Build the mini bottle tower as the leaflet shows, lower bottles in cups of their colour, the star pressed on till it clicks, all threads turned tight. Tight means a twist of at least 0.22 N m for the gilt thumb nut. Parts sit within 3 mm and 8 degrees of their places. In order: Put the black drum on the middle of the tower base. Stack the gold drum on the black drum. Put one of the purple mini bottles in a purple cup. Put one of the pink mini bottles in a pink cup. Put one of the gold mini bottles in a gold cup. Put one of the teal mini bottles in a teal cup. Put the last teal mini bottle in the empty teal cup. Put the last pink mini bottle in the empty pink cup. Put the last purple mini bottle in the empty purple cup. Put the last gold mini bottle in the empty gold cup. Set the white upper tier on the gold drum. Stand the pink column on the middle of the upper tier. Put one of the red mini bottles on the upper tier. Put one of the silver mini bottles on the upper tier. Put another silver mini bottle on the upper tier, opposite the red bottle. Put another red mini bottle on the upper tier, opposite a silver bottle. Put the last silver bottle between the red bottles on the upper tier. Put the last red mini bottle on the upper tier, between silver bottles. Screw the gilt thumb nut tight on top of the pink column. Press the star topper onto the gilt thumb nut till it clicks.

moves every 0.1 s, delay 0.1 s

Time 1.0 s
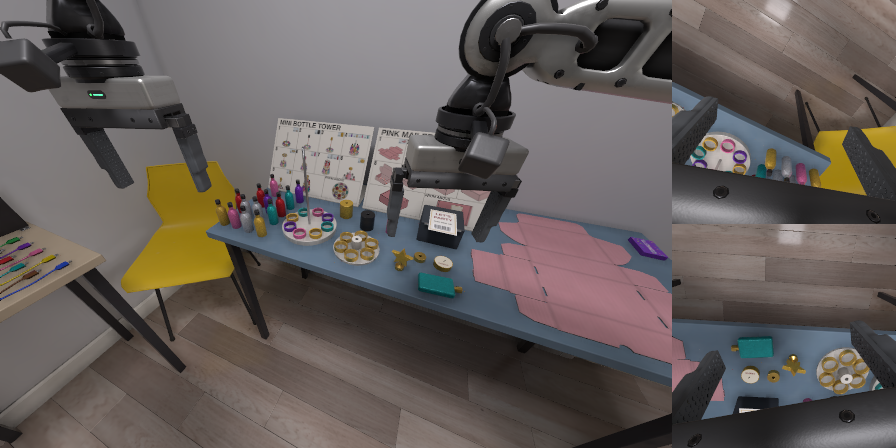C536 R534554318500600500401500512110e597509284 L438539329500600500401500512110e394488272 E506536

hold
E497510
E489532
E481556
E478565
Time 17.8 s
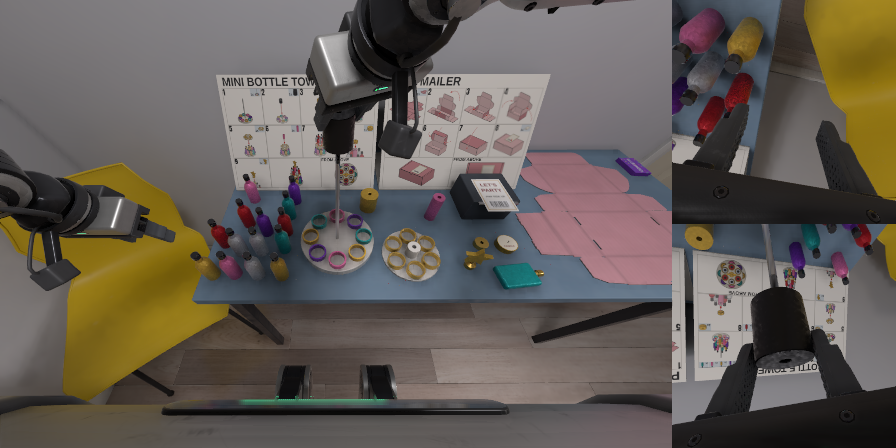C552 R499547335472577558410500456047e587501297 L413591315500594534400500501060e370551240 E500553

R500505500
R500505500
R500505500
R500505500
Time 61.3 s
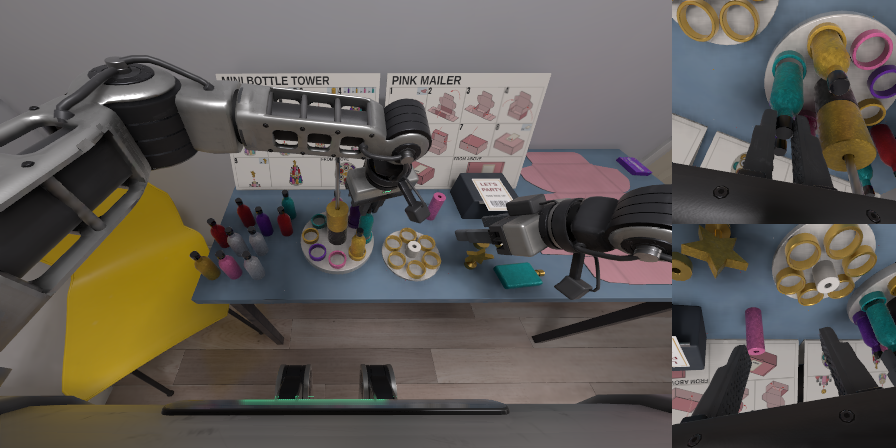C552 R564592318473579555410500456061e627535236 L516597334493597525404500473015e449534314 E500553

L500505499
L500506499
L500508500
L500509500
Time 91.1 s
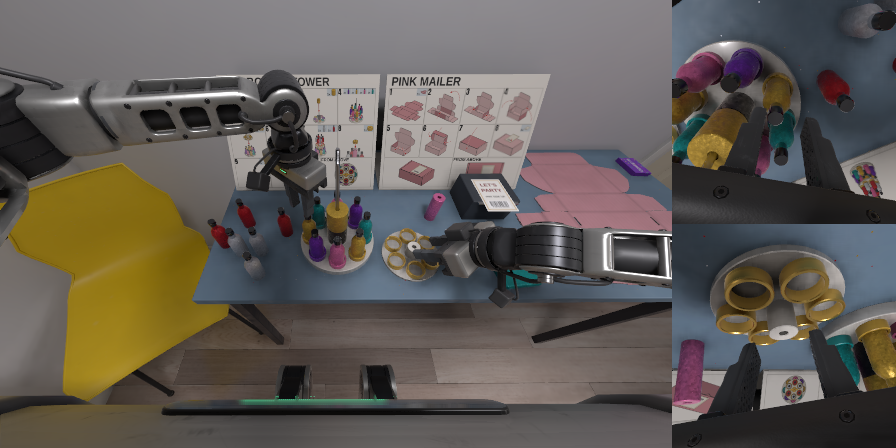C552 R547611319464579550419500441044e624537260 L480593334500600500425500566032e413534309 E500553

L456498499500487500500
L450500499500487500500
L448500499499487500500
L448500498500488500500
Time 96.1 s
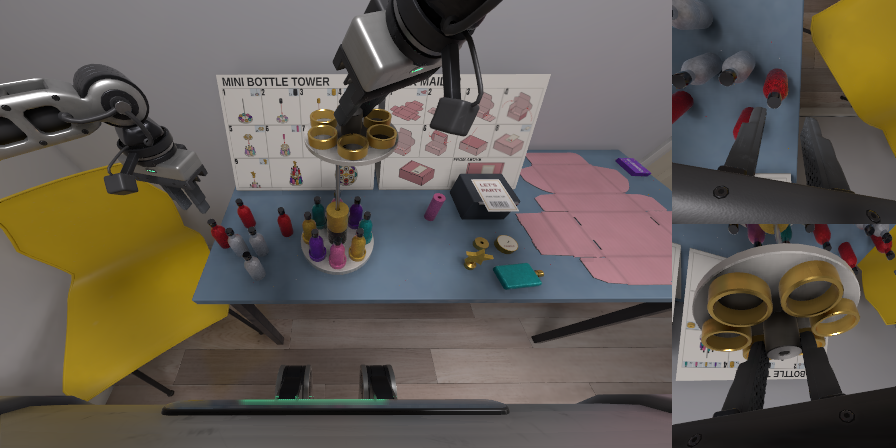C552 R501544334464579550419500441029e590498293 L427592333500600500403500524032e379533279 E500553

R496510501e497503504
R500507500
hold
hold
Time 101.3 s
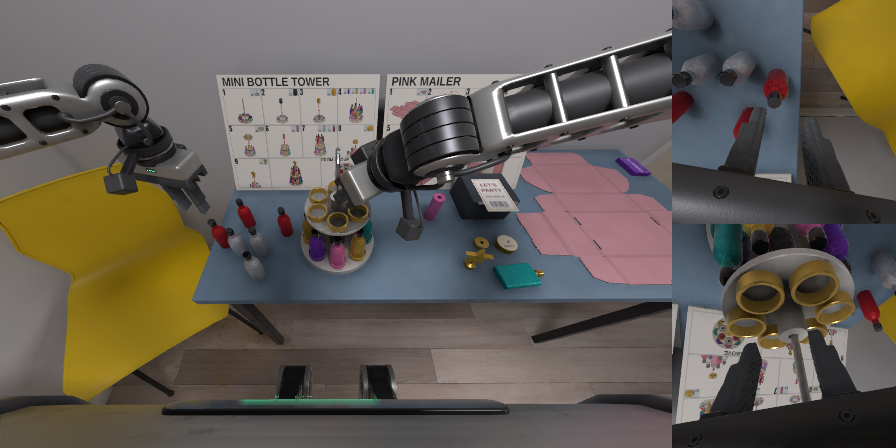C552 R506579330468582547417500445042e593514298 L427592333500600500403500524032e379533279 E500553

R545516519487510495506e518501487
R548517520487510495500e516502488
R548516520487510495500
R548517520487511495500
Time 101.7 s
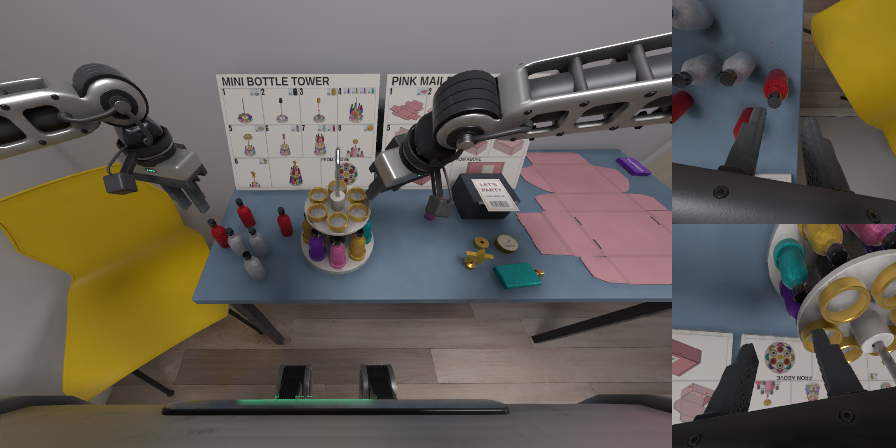C552 R527586338481592534409496459048e601515292 L427592333500600500403500524032e379533279 E500553

R549517520487511495500
R548516520487511494500
R547516519487510494500
R546516519488510495500
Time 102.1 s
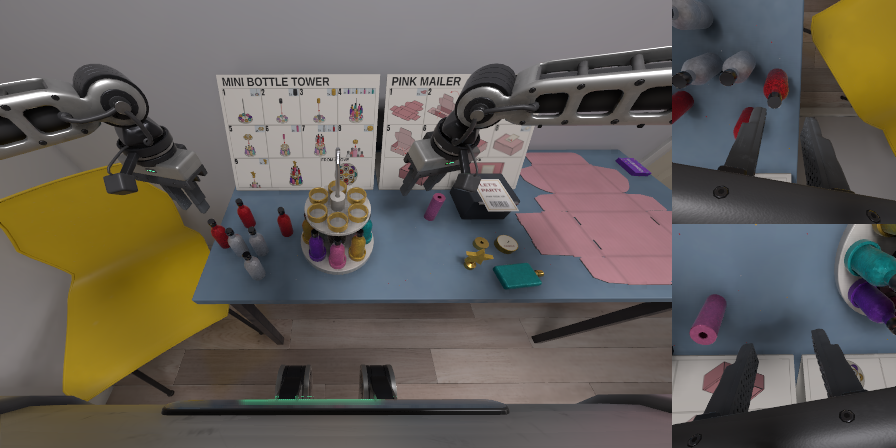C552 R548593347493598517403497475048e603519291 L426592333500600500403500524032e379533279 E500553

R543515517489510495500e494507507
R531513512491507496500e492505508
R518512507494505497500
R508513503497503499500
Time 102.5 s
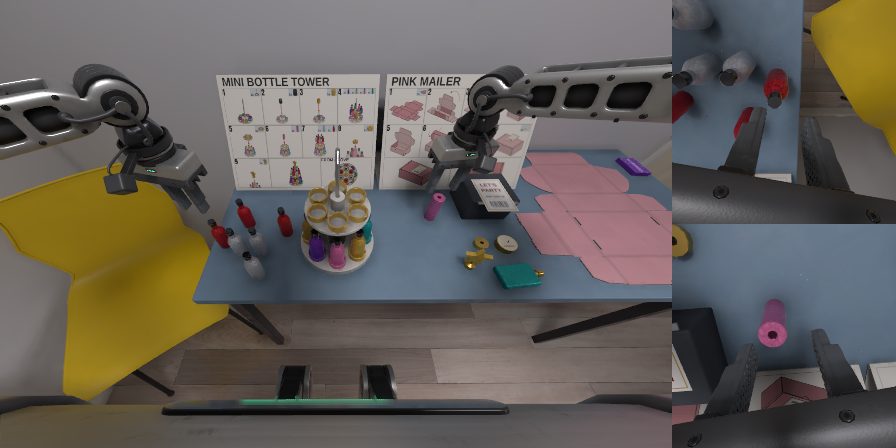C552 R563599352499600503401499487048e601522293 L426592333500600500403500524032e379533279 E500553

R503512501
R500507501
R500502500500500499500
R500500500
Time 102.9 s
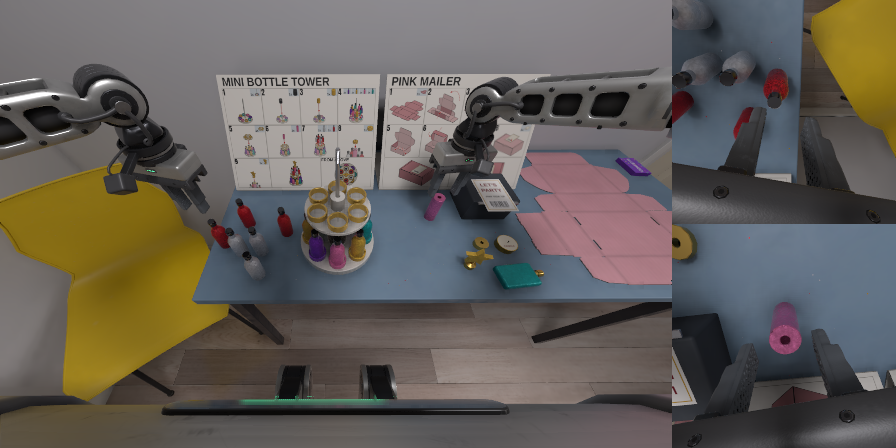C552 R565603353500600500401500489048e600524295 L426592333500600500403500524032e379533279 E500553

hold
hold
R499506501
R499513501
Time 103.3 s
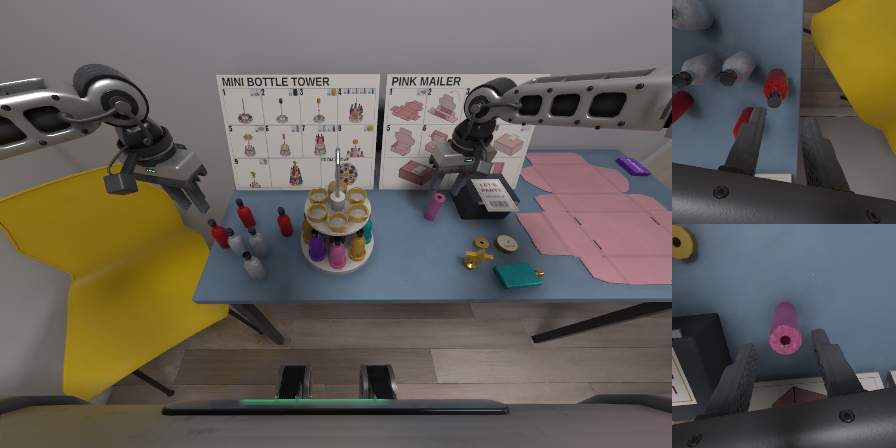C552 R565604353500600500401500490048e600524295 L427592333500600500403500524032e379533279 E500553

R499519500
R499520500
R500515500
R501509500
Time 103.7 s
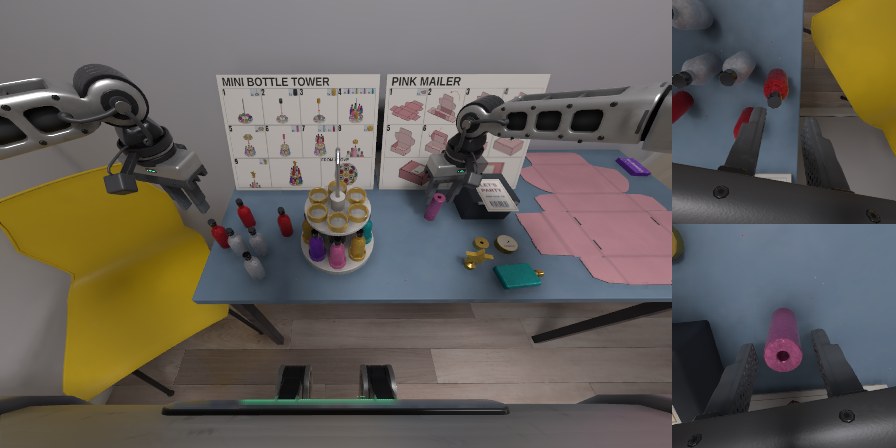C552 R565612353500600500401500489048e599528297 L427592333500600500403500524032e379533279 E500553

R500504500
hold
R500500500
R500500500500500500476
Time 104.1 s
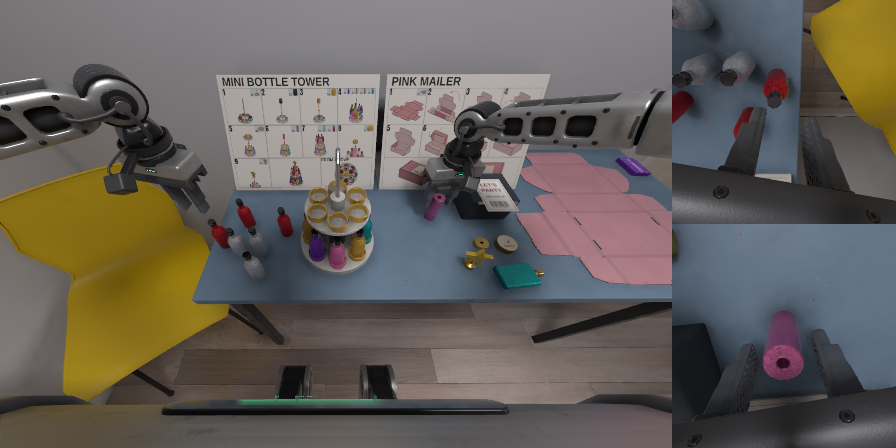C552 R565613353500600500401500489048e599529297 L427592333500600500403500524032e379533279 E500553

hold
hold
R500500500500500500492
R500498500
R500493500
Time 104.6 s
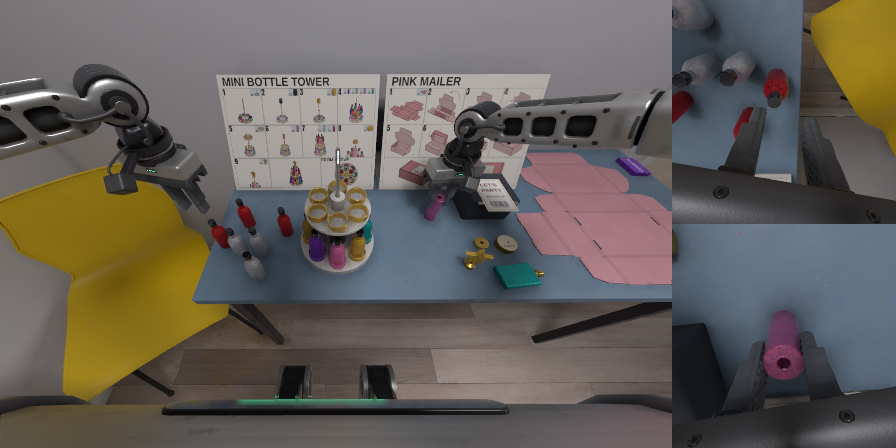C552 R565613353500600500401500489029e599529297 L427592333500600500403500524032e379533279 E500553

R500484500
R500470500
R500457500e505478493
R500449500e504474492
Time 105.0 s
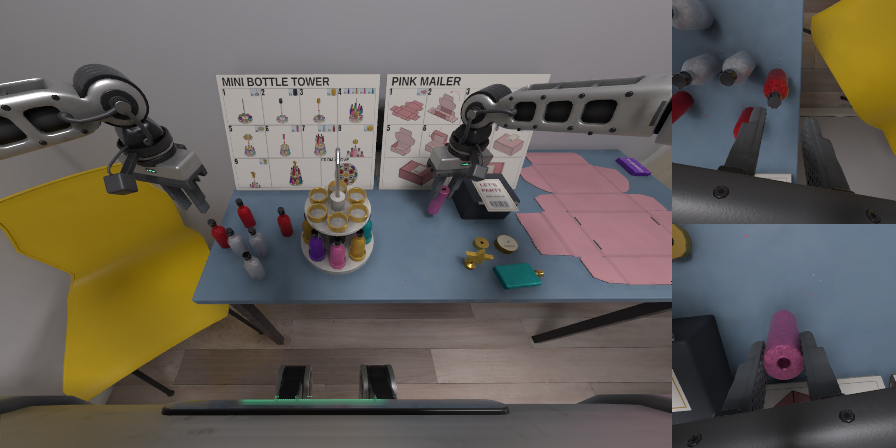C552 R565601353500600500401500489029e600523295 L426592333500600500403500524032e379533279 E500553

R499445500
R493446498
R486448495
R476453492
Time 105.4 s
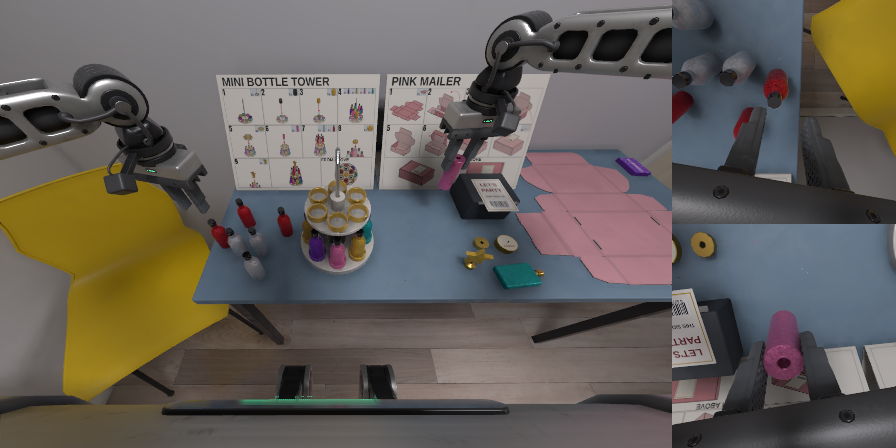C552 R562578352500600500401500489029e600513292 L426592333500600500403500524032e379533279 E500553

R467458489
R459466487e483480505
R455471486e479480506
R453474485e477482507
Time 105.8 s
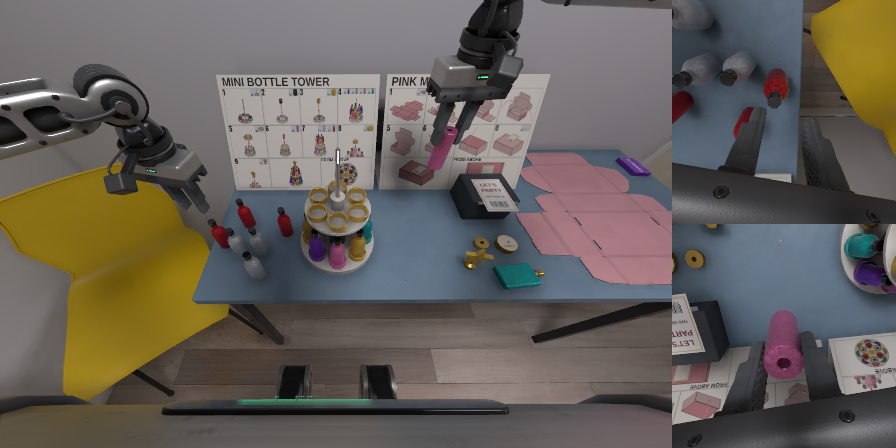C552 R548564348500600500401500490029e596507293 L427592333500600500403500524032e379533279 E500553

R452475485e475483507
R452475485500500501500e473483507
R453475485e471484506
R453475486e468484505
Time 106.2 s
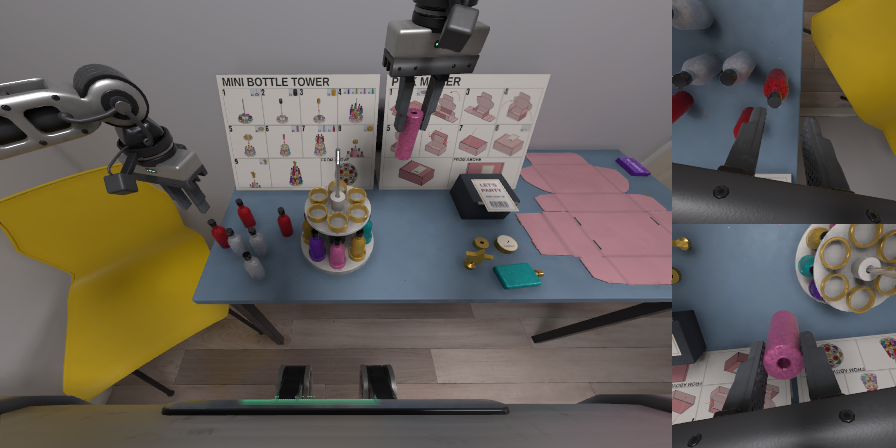C552 R525551341500600500401500490029e582497297 L427592333500600500403500524032e379533279 E500553

R453475486
R455476486
R458478486
R468486489
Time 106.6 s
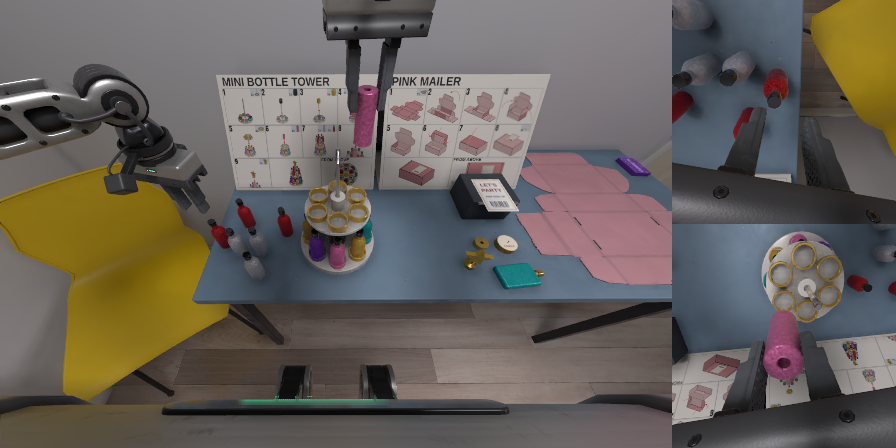C552 R505541335500600500401500490029e567491299 L427592333500600500403500524032e379533279 E500553

R480495494
R491504498
R497509499
hold
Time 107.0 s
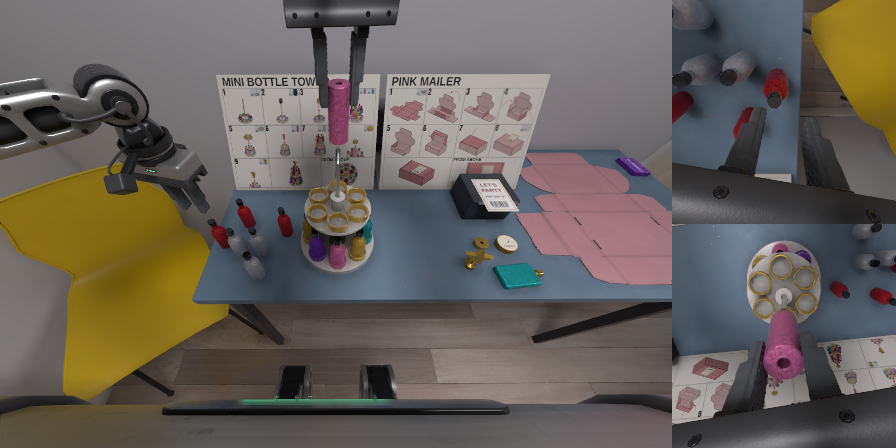C552 R500541334500600500401500490029e563491300 L427592333500600500403500524032e379533279 E500553

R500503500
hold
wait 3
R501501500
R501503500
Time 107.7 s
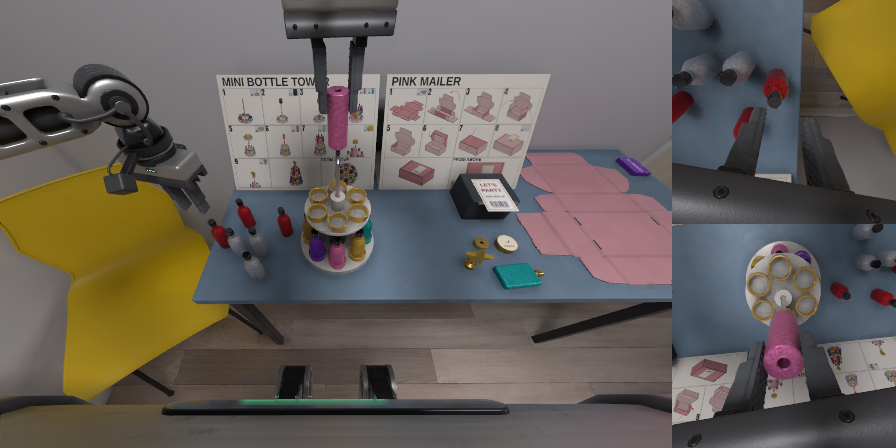C552 R500542334500600500401500490029e563492300 L427592333500600500403500524032e379533279 E500553

R500505500
R500505500
R500505500
R500505500e500499499
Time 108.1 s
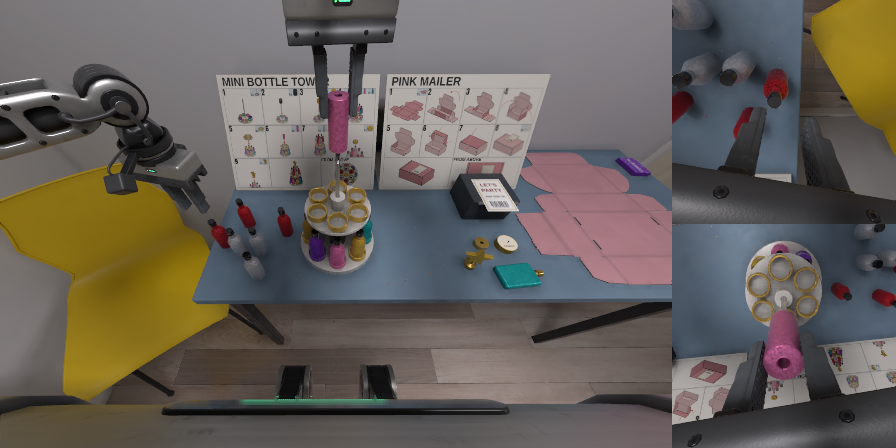C552 R500544334500600500401500490029e564492300 L427592333500600500403500524032e379533279 E500553

R500506500
R500505500
R500505500
R500505500
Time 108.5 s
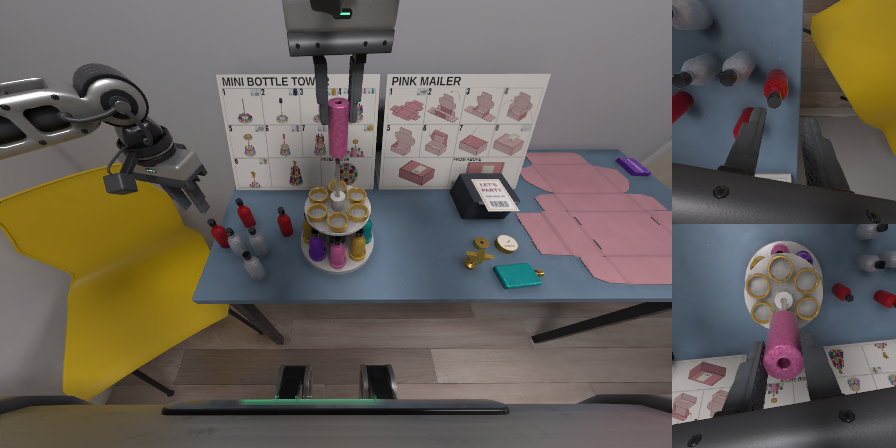C552 R500546334500600500401500490029e564493300 L427592333500600500403500524032e379533279 E500553

R500505500
R500505500
R500505500
R500505500
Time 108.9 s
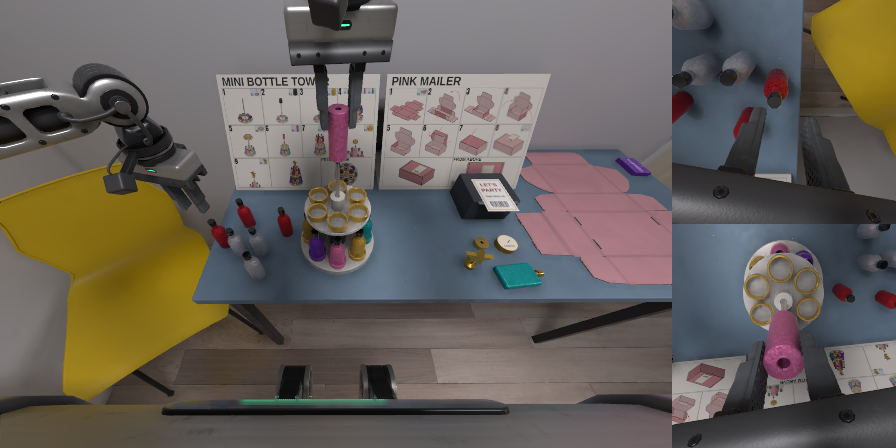C552 R500549334500600500401500490029e564493301 L427592333500600500403500524032e379533279 E500553

R500505500
R500505500
R500505500
R500504500
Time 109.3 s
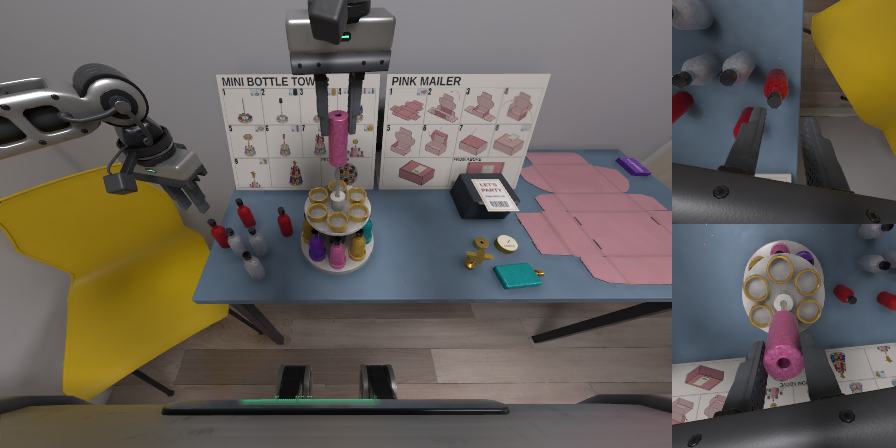C552 R500551334500600500401500490029e564494301 L427592333500600500403500524032e379533279 E500553

hold
hold
hold
R500507500 L503503500500500500503
